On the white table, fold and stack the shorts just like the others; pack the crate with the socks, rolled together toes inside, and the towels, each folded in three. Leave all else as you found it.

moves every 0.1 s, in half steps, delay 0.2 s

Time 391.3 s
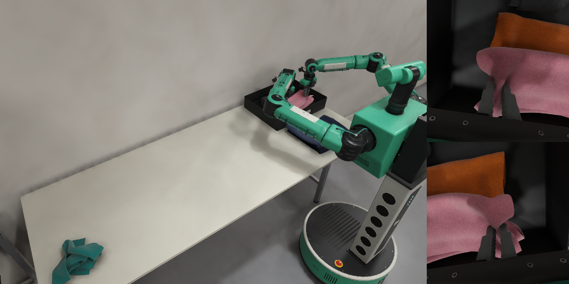C541 R640776680500600500582500557009e733713669 L601778651500600500582500557012e568718564

R502530498 L500530496
R500528498 L500528496
R500528496 L500528496
R500528496e490508499 L502528498
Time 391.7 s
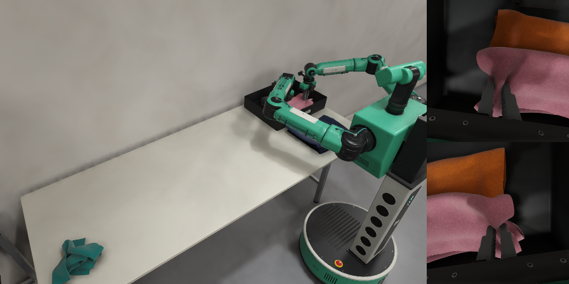C541 R641783680500600500582500557009e733717670 L601785651500600500582500557012e568722564

R502526496e492508499 L502526498
R502524496 L500526496
R502524496 L500524496e502510502
R500524496 L502522498
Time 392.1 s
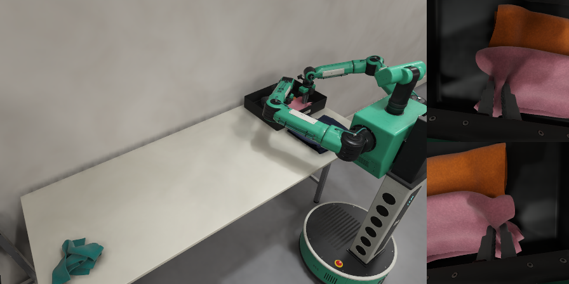C541 R641789680500600500582500557009e733719670 L601791651500600500582500557012e568725565

R500524496 L502522498
R502522496 L502522496
R502512498 L500512496
hold
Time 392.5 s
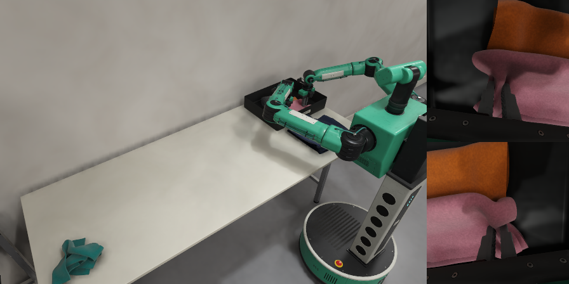C541 R641794680500600500582500557009e732720670 L601795651500600500582500557012e568726565

L500502498
hold
R502504498500500498510 L500502498500500500510
hold
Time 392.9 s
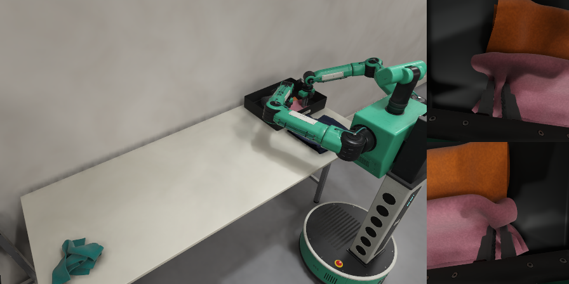C541 R641795680500600500582500557009e732721670 L601797651500600500582500557012e568727565

R502502498
R504500500500500500497 L498502498500500500497
R506502502500500500505 L494502496500500500503
R508502503 L494502494
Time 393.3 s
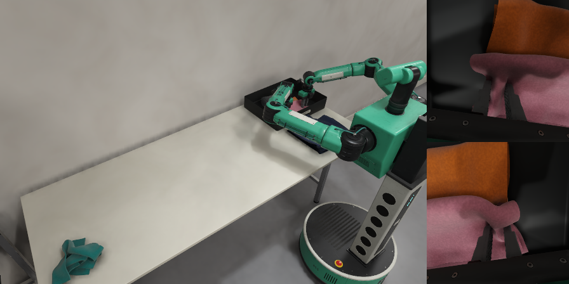C541 R641795680500600500582500557019e732721670 L601797651500600500582500557022e568727565

R508502503500500500506 L494502494500500500506
R508502503 L494502494
R508502503500500500506 L492500494500500500506
R508502504 L492502494
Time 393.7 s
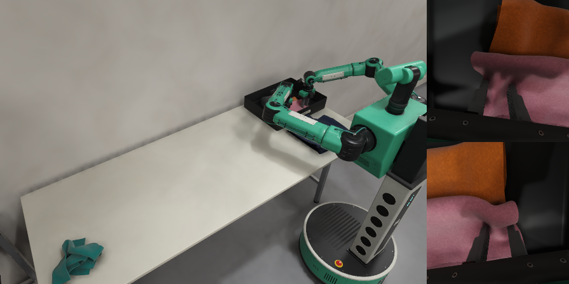C541 R642795681500600500582500557029e733721670 L600797650500600500582500557031e567727564

R508500504500502500507 L492502494500500500506
R510500503 L494502494
R510500503500500500506 L494500494500500500505
R510502503 L492500494
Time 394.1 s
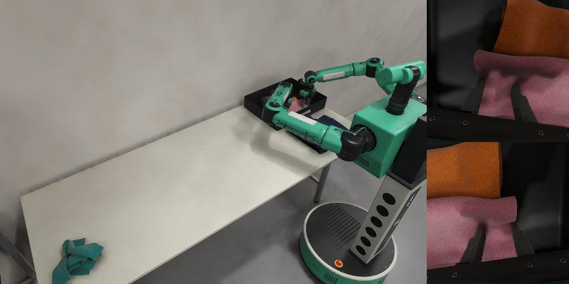C541 R643795682500600500582500557042e734721670 L599797649500600500582500557043e567727563

R508500503500500498506 L492500494500500500506
R508500503 L494502494
R506500502 L494500494
R506500502500500500500
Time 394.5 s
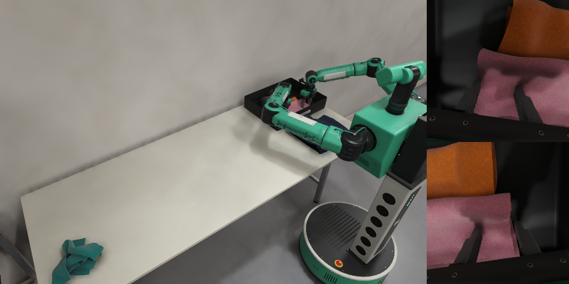C541 R645796682500600500582500557054e736721670 L597797648501600500582500557054e565727562

hold
R502494500 L500494498
R502486500 L500486498
R502474498 L500474498
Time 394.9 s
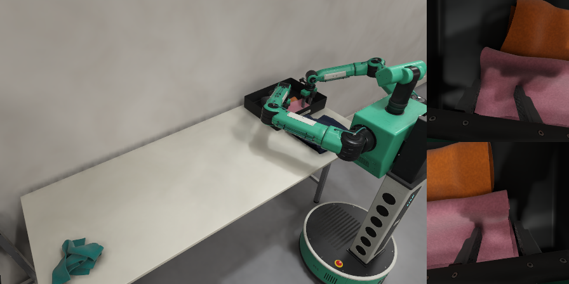C541 R645796683500600500582500557054e737721671 L597797648501600500582499557054e565727561

R500464498 L500466498
R500458498 L500458496e504478504
R500456498 L500456496e504472502
R500454498 L500452498e504476502
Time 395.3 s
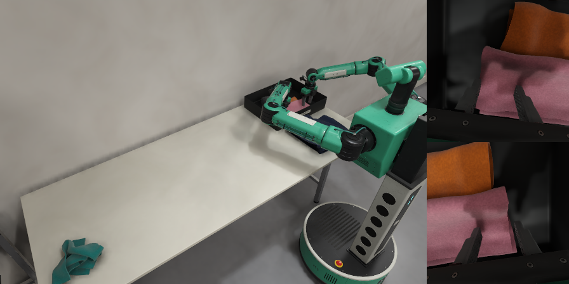C541 R645790683500600500582500557054e737718670 L597792648500600500582500557054e565724561

R500450498 L502452498
R502448498 L500448498
R500444500 L500444498
R500440498 L500438498
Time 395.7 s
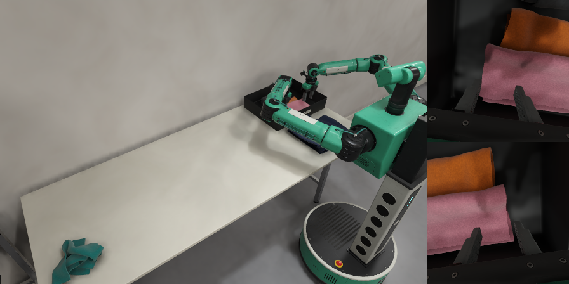C541 R645781683500600500582500557054e738714670 L597782648500600500582500557054e565719560

R500436498 L502436498
R500430498e494470494 L500432498
R500432498e490470493 L500432498
R500456498e492482496 L502456496
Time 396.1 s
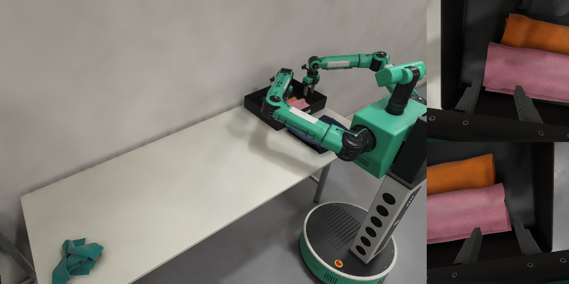C541 R645768683500600500582500557054e738708669 L597769648500600500582500557054e566713560

R500484498e494494498 L502482496
hold
hold
hold
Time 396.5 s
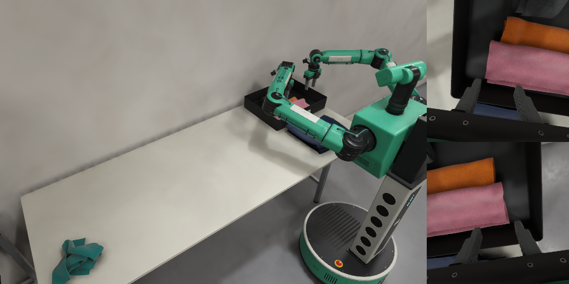C541 R645761683500600500582500557054e738705668 L597762648500600500582500557054e566710560

hold
B500501500
R502498498 B500506500
B499513500
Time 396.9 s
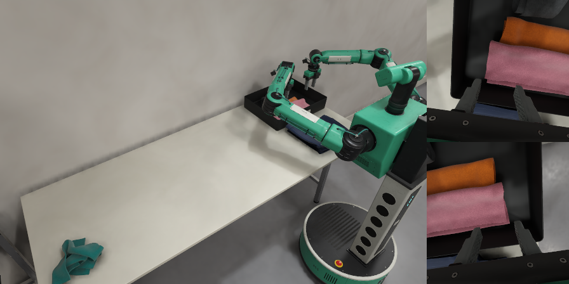C541 R645761683500600500582500557054e738705668 L597762648500600500582500557054e566710560

B499520500
B498526500
B498533500
B498539500
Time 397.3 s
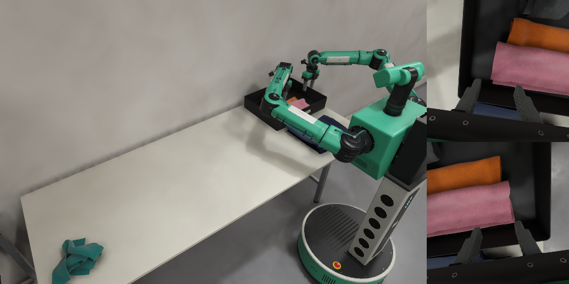C541 R641761680500600500582500557054e735705665 L592762644500600500582500557054e562710557

B498545500
B497550500
B496555500
B496560500
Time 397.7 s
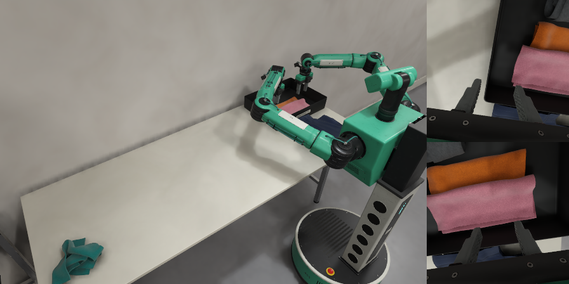C541 R625761668500600500582500557054e718705652 L576762632500600500582500557054e546710544

B496564500
B496568500
B496571500
B496573500
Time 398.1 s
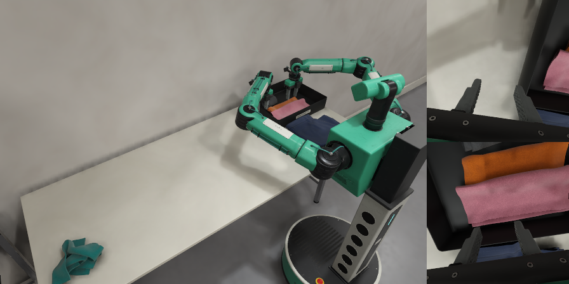C541 R604761651500600500582500557054e697705636 L556762616500600500582500557054e525710527

B495574500
B495575500
B496575500
B496576500
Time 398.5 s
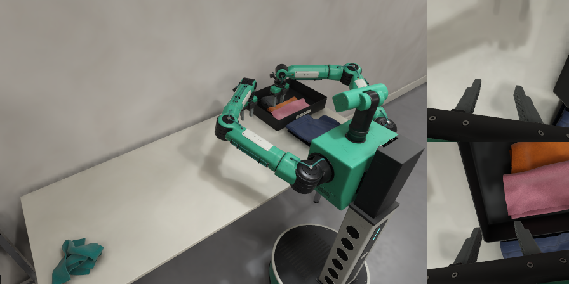C541 R580761632500600500582500557054e673705617 L531762596500600500582500557054e501710508

B495574500
B495574500
B496571500
B496568500
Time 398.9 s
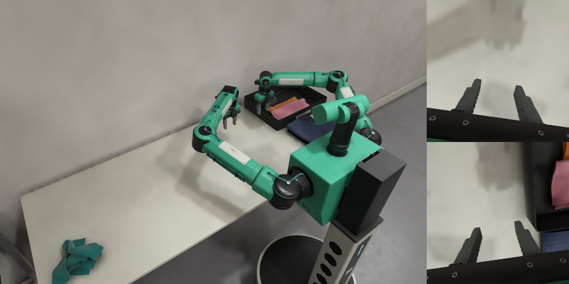C541 R558761615500600500582500557054e654705602 L509762580500600500582500557054e482710494

B496565500
B496561500
B497556500
B497551500
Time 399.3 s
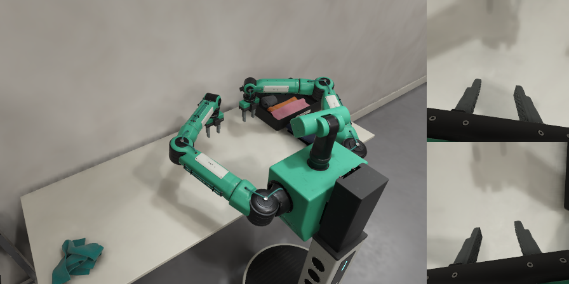C541 R536761597500600500582500557054e632705584 L487762562500600500582500557054e459710476

B497546499
B498541500
B498534500
B498528500
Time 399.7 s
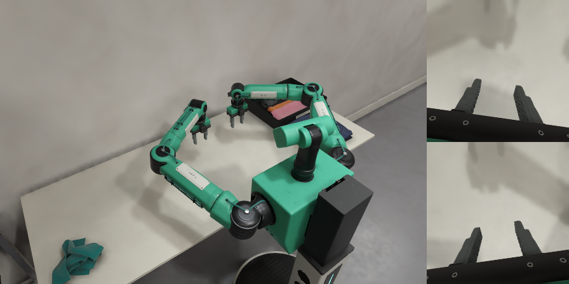C541 R520761584500600500582500557054e614705571 L471762549500600500582500557054e442710463

B499521500
B500515500
B500507500
B500504503
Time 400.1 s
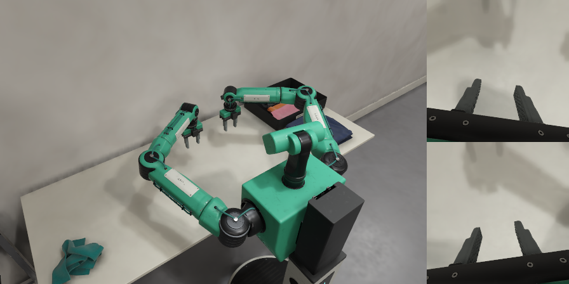C541 R510761577500600500582500557054e603705562 L461762542500600500582500557054e431710454

L504498500 B503507511
B506515523
B509524535
B512531546
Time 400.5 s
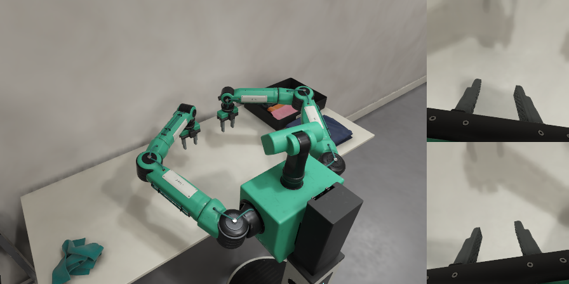C541 R506761576500600500581500559054e600705562 L458762540500600500581500559054e429710452

B515538556
B516543564
B517548570
B518551576
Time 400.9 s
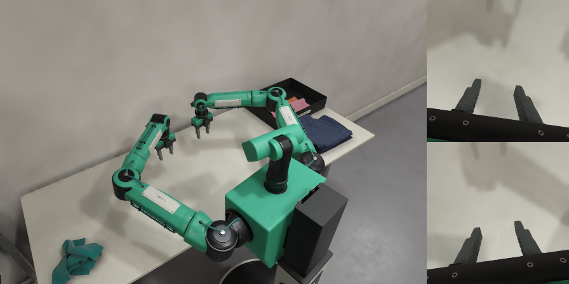C541 R462761558500600500570500571054e556705560 L421763514500600500570500571054e407710421

B519554581
B519555582
B519555581
B519554579
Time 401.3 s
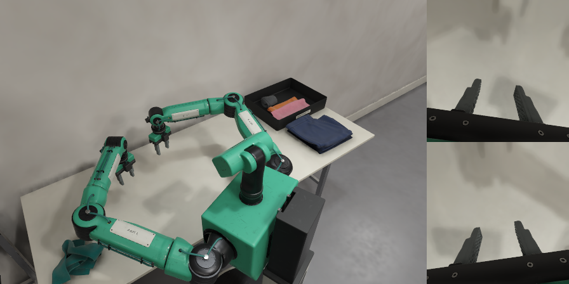C541 R410761522500600500552500585054e502705546 L380763470500600500552500585054e388710377

B518551575
B517547570
B515541562
B513535553
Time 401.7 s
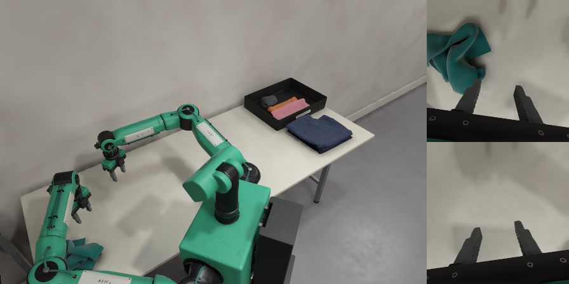C541 R369761478500600500532500595054e453705521 L351762420500600500532500595054e379710331

B511528543
B508521531
B505513519
hold
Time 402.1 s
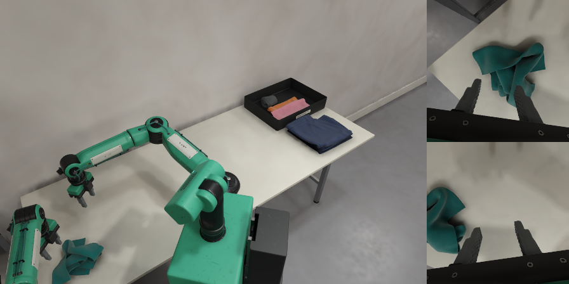C541 R350761447500600501519499598054e428705502 L339762388500600501520499598054e379710304

hold
hold
hold
hold
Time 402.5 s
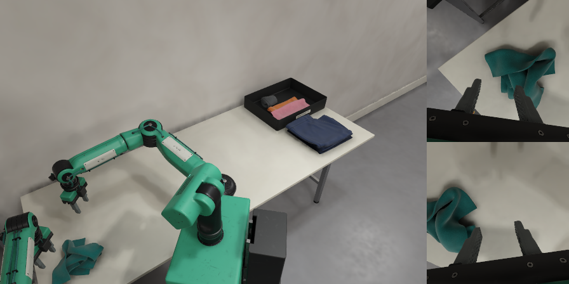C541 R349761445500600500518500598054e425705499 L339762386500600500518500598054e379710301

hold
hold
hold
R502500498500516500500 L508502497502506504500
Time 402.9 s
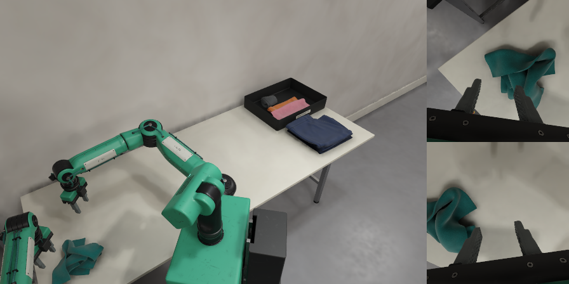C541 R349761445500600500518500598054e425705499 L338762385500600500518500598054e379710301

R500502496500530500500 L512506495501512508497
R500502496500538500500 L515506491501514510500
R500502496500538500497 L514506493503514508500
R500504496500538500500 L512506495503514508500
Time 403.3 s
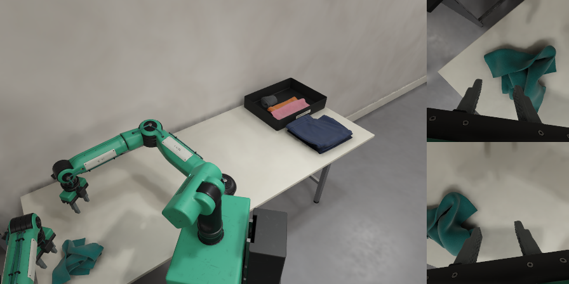C541 R348762444500600500535500594054e425705499 L340764385496600501525500597051e379711298

R500504494502538500500 L512508495503514508500
R500506494502538500500 L512508495501514510500
R500504494500538500500 L512506493501514510496
R500506494500538500500e495496492 L512506495503514510500
